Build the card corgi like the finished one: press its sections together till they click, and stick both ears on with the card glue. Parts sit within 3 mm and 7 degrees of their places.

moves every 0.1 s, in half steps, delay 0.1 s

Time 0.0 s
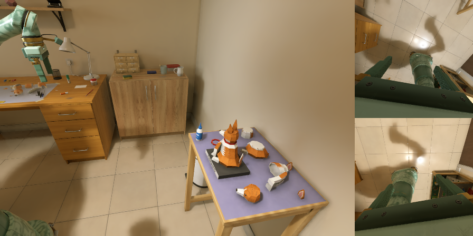C533 R384593310499600501539501408110e357521245 L359566431499600500539500408110e289527433

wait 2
B501500500
B502499501
R500500500 L500500500 B504499502
B505499502
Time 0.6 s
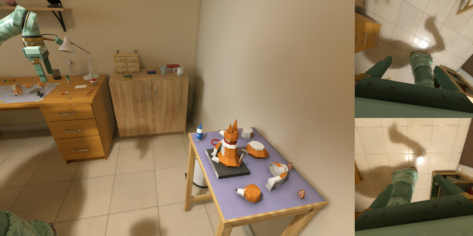C533 R385593311499600501539501408110e358521245 L359566431499600500539500408110e289527433

B506498502
B506498503
B508498503
B509497503
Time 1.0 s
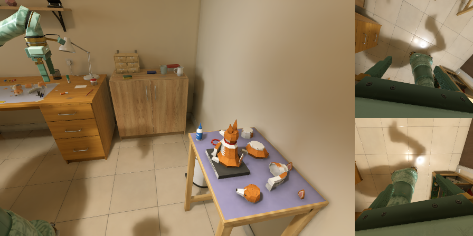C533 R388593312499600501540501408110e361521246 L361566432499600500540500408110e291527434

B510497504
B511497505
B512497505
B513496505
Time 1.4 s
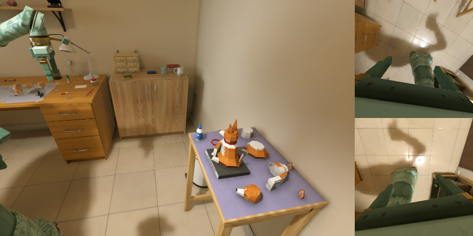C533 R393593314499600501541501409110e366521248 L365566433499600500541500409110e295527435

B514496506
B515495506
B516495506
B518495507
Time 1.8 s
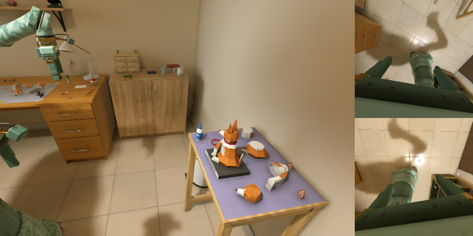C533 R399593317499600501542501409110e374521250 L369566436499600500543500410110e299527435

B519495508
B519495508
B520494508
B520494508
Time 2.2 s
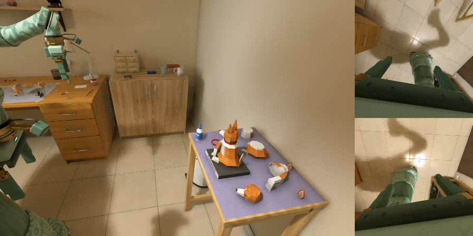C533 R408593321499600501545501410110e384521253 L375566439499600500545500411110e305527437

B521494508
B522494509
B523493509
B524493510
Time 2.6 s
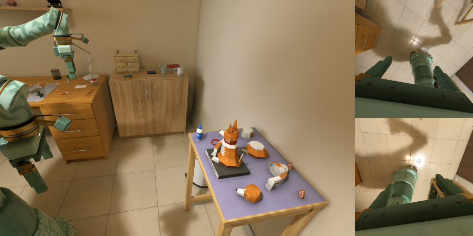C533 R418593325499600501547501412110e396521257 L382566443499600500547500412110e312527439

B525493510
B525493510
B526493510
B527493511
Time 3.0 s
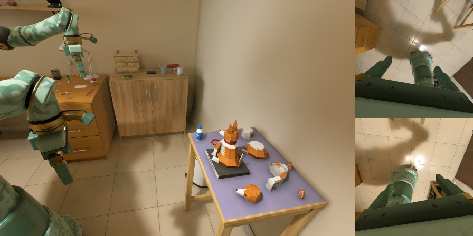C533 R430593331499600501550501413110e410521262 L390566447499600500550500413110e320527441

B528492511
B528492511
B528492511
B528492512
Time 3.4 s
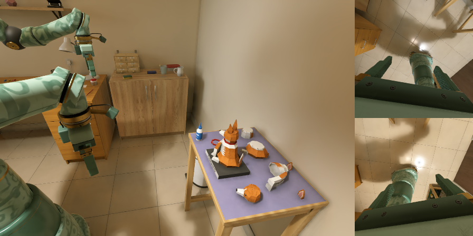C533 R443593338499600501553501415110e424521268 L399566453499600500553500415110e329527444

B529492512
B530492512
B531491512
B530491512
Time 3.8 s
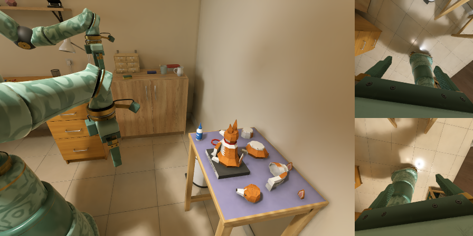C533 R455593346499600501556501417110e440521276 L408566459499600500556500417110e338527448

B530491512
B531491513
B531491513
B532491513
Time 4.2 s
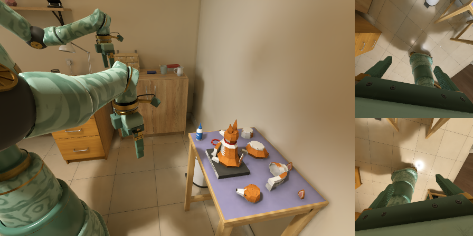C533 R469593354499600501559501419110e456521283 L417566465499600500559500419110e347527452

B532491512
B532491512
B532491513
B532492513
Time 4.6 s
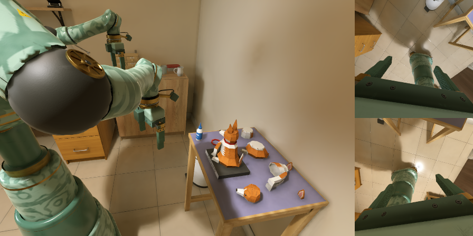C533 R483593364499600500562501421110e472521292 L426566473499600500562500422110e357527456

B532491513
B531491512
B532491513
B532491513
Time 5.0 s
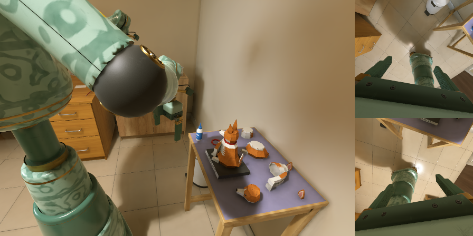C533 R495593374499600500565501424110e488521302 L435566481499600500565500424110e367527461

B531491512
B531491512
B531492513
B531492513
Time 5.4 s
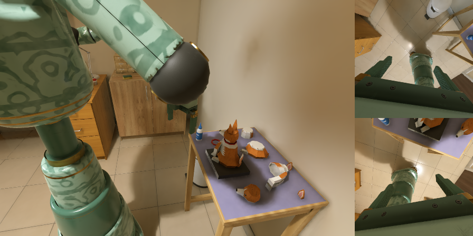C533 R508593384499600500568501427110e503521312 L443566488499600500568500427110e376527467

B530491512
B529491512
B529492512
B529492511
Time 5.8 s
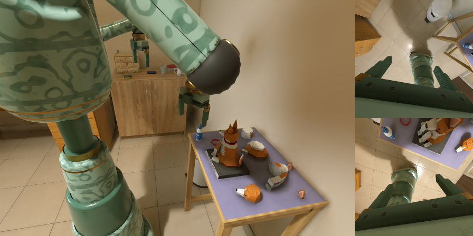C533 R520593395499600500571501429110e518521323 L451566496499600499571500429110e384527472

B529492511
B528492511
B528492511
B527492511
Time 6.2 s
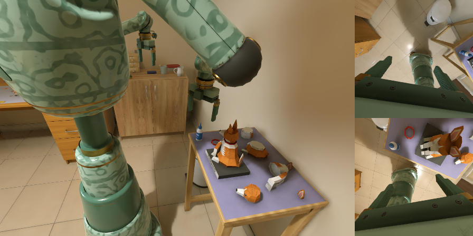C533 R530593405499600500573501432110e531521333 L458566504499600499573500432110e392527478

B526493511
B525493510
B525493510
B524493510
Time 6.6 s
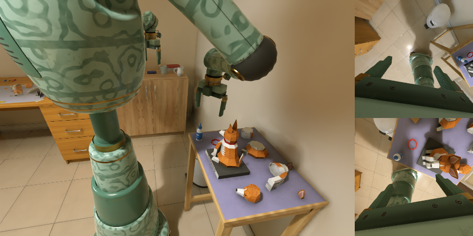C533 R540593415499600500575501434110e543521343 L464566511499600499575500434110e400527483

B524493510
B523494509
B522494509
B521494508
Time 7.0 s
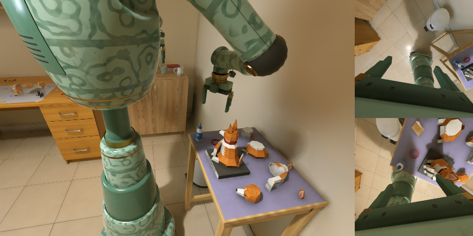C533 R548593424499600500577501436110e553521352 L470566518499600499577500437110e406527488

B520494508
B519494508
B519494508
B518495507
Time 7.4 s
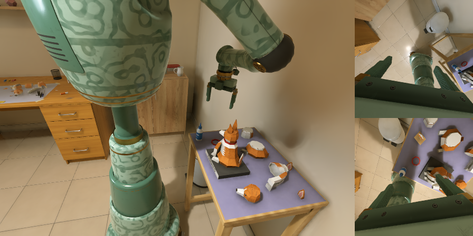C533 R554593431499600500579501438110e562521360 L474566524499600499579500439110e411527492

B517496506
B516496506
B514496506
B513496506
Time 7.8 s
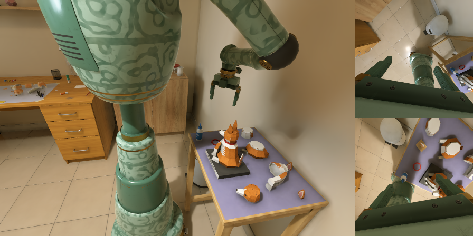C533 R560593438499600500580501440110e569521367 L477566529499600499580500440110e416527496

B512496505
B512496504
B511497504
B510498504
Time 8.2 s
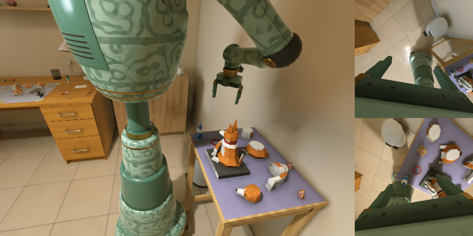C533 R564593443499600500581501441110e574521372 L480566532499600499581500441110e419527499

B508498504
B507498503
B506498502
B505498502
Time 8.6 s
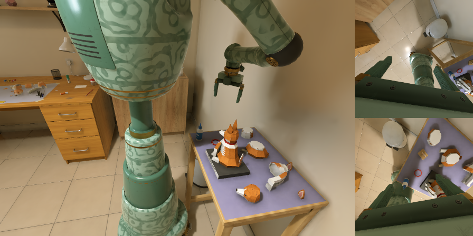C533 R566593446499600500581501442110e578521376 L481566535499600499582500442110e421527501

B504498502
B503499501
hold
hold
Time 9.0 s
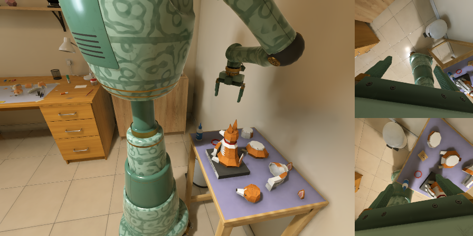C533 R568593448499600500582501442110e579521378 L483566536499600499582500443110e422527502

hold
hold
hold
hold
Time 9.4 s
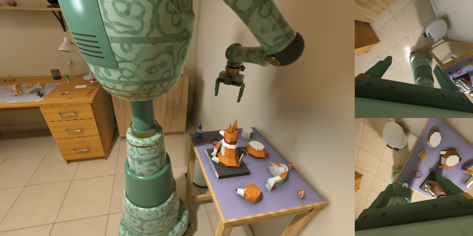C533 R567593447499600500582501442110e579521378 L482566536499600499582500442110e422527502

hold
L499498498
Re504506499 Le499506506
R500498500e506510498 L500498500e497510510
Re509514498 Le497510512
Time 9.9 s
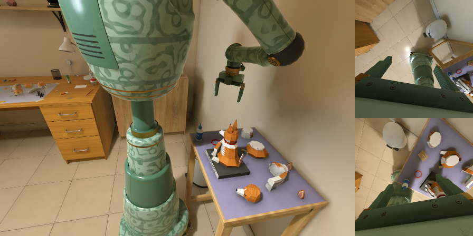C533 R567593447499600500582501442110e580521378 L482566536499600499582500443110e422528502

Re509514498 Le496510515
R499498498e509516498 Le495512516
Re512518499 Le494512519
Re512520499 Le494512522
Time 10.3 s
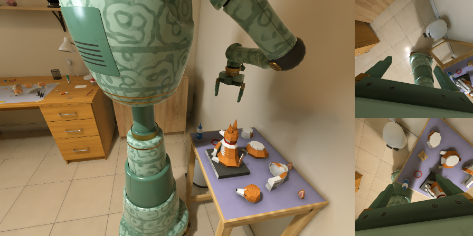C533 R567593447499600500582501442110e581525377 L482566536499600500582500443110e421530505

Re513522500 Le494510525
Re513524500 Le494510525
Re514524502 L499498498e492508526
R498498501e514522502 Le492508526
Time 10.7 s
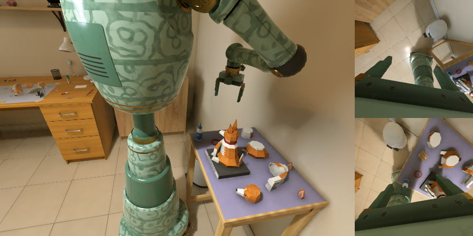C533 R568593447499600500582501442110e584530377 L482566536499600500582500443110e420533510

Re512522503 Le494506525
Re512522503 Le495504524
Re512520503 Le495506524
Re512522503 Le494506522
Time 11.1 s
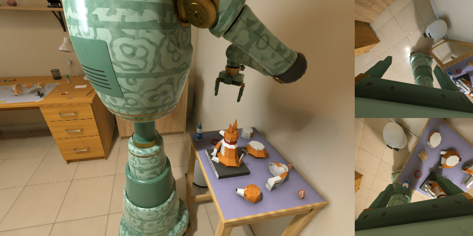C533 R567593448499600500582501442110e587535378 L482565536499600500582500443110e418535516

Re512522503 Le496504521
Re512520503 Le497504520
Re514518505 Le496506518
R500500500e514518505 L499500498e498506517
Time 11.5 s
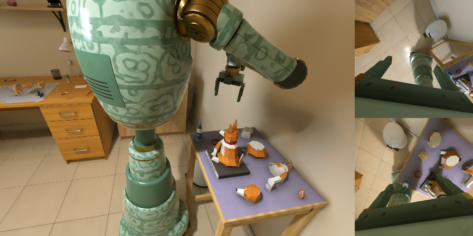C533 R567593447499600500582501442110e590539378 L483565536499600499582500443110e417536520

Re511516504 Le498504514
Re507512502 Le498504511
Re506510501 L500500500e499502508
R499502498 Le499502506
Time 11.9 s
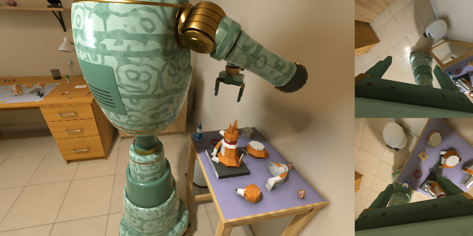C533 R568593447499600500582501442110e592543379 L483565536499600499582500443110e417537523

hold
hold
L499502498
L499502498
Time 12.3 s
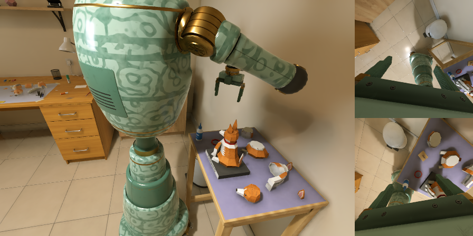C533 R568593447499600500582501442110e593544379 L483565536499600499582500443110e417537524

hold
hold
R513514500
R527530499500504500500
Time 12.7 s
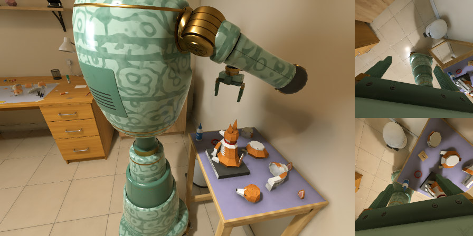C533 R568593447499600500582501443110e593544379 L482566536499600499582500443110e417537524

R543548500500510500500
R558562501500514500500
R564568502502518499500
R567570502502520499500
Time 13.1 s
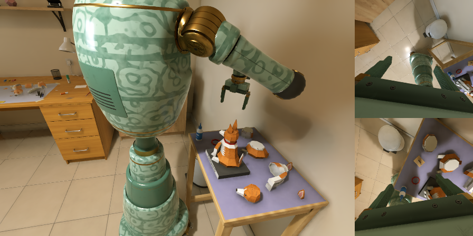C533 R579605448499600500577501436110e591547377 L482566536499600499582500443110e417537524

R568574501502520499500
R568572501502522499500
R568574501502522499500
R568572501500522497500
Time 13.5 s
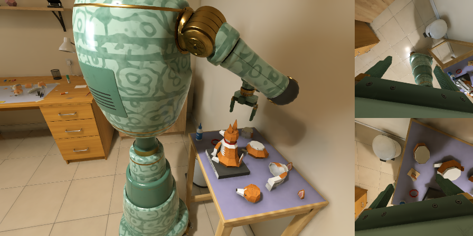C533 R593621448499600500565501424110e588552377 L482566536499600499582500443110e417537524

R562566503500518497500
R555558503502512499500
R540542503502506499500
R524524502
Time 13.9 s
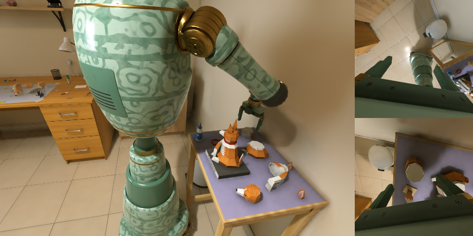C533 R606635449499600500556501417110e585558383 L482566536499600499582500443110e417537524

R513510500
hold
hold
hold
R500500500500502500500
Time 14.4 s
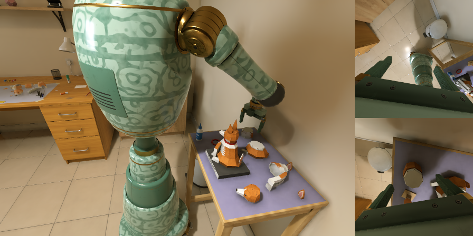C533 R609638449499600501556501417110e584559385 L482566536499600499582500443110e417537524

hold
hold
hold
R500518500500500500465
R501538502
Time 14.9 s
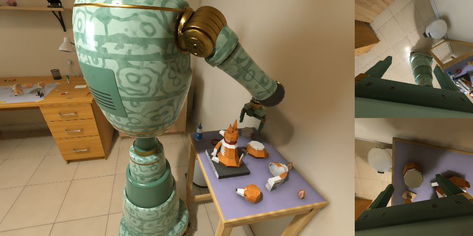C533 R609638449499600500555501417110e584559385 L482566536499600499582500443110e417537524

R501548502
R500548500
R499538498
R499526498
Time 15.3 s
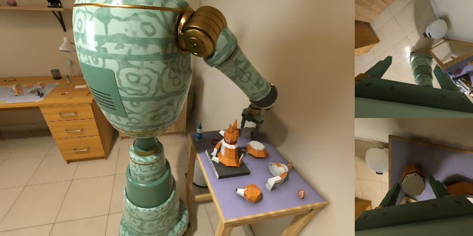C533 R609647449499600500555501417075e580562390 L482566536499600499582500443110e417537524

R500512500
hold
hold
hold
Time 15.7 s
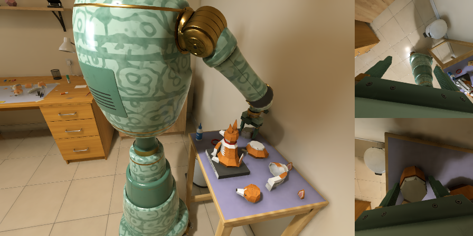C533 R609651449499600500555501417075e579564392 L482566536499600499582500443110e417537524

hold
R499500498500500500497
hold
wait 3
R500498500500500500497
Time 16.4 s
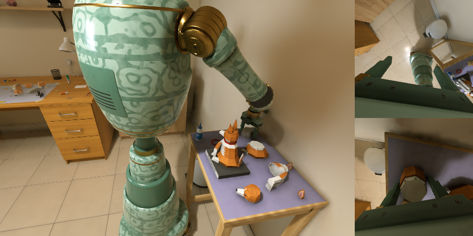C533 R609651449499600500555501417072e579564392 L482566536499600499582500443110e417537524

hold
R500500500500500500497
hold
R500498500500500500497
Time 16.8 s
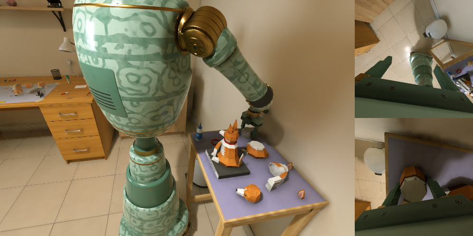C533 R609651449499600500555501417066e579564392 L482566536499600499582500443110e417537524

hold
R499498498500500500497
R499500498
R500500500500500500497
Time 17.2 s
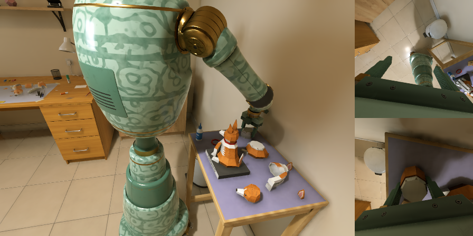C533 R609651449499600500555501417061e579563392 L482566536499600499582500443110e417537524

R500500500
hold
R499490498500502500500
R500472497
R500458487500512500500
R498452471500532500500
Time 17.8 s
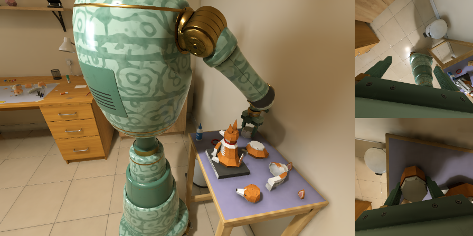C533 R609648449499600500554501416060e580563390 L482566536499600499582500443110e417537524

R496456458500550500500
R498462451500560500500
R497468447500568500500
R495472444500570500500
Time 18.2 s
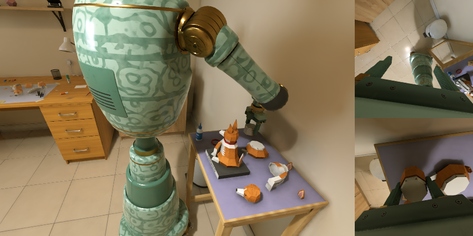C533 R609639441500600500524500403060e584559377 L482566536499600499582500443110e417537524

R495474444500568500500
R497476442498570501500
R497478442501570502500
R497482442501566502500
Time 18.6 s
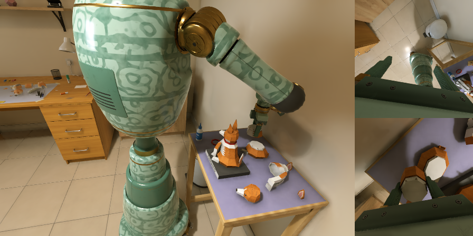C533 R608633428500600500470500404060e586553364 L482566536499600499582500443110e417537524

R495490444500558500500
R496502448500546500500
R498514461498530501500
R500524480498512501500
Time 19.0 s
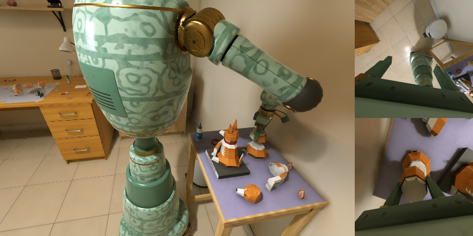C533 R607631416500600501432500427060e587545353 L482566536499600499582500443110e417537524

R499524496
R500512500500500500500
hold
R499498498
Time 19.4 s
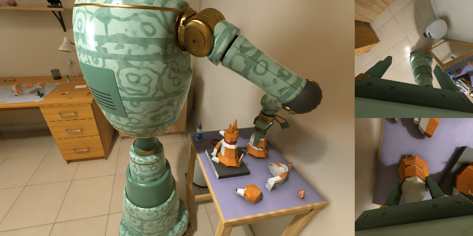C533 R607635414499600500428499431060e586547353 L483566536499600499582500443110e417537524

hold
hold
R499510498500498500500
R499518496499496498500
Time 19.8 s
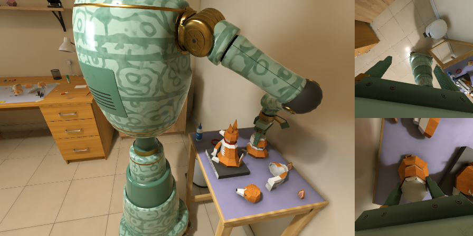C533 R607635414499600500428500430060e586547353 L482566536499600499582500443110e417537524

R499520496
R499518498
R500516500
R500512500
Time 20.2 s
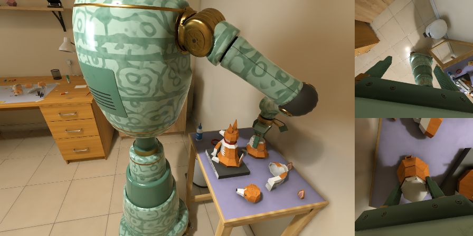C533 R606640413500600499429499429060e585549354 L482566536499600499582500443110e417537524

R500506500
hold
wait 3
R500492500500498500500
R499484498500494500500
